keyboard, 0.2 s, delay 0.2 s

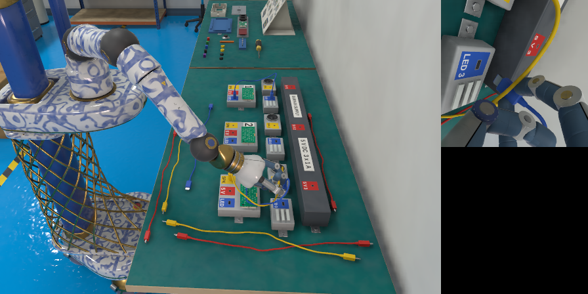R 158 685 715, 82 57 1, 56 -81 -14, 20, tips 0 28 101, 11 2 145, -15 -2 145. Base. Camera 780, -1 61 80, 100 2 0

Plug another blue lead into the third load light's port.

> f1 x15
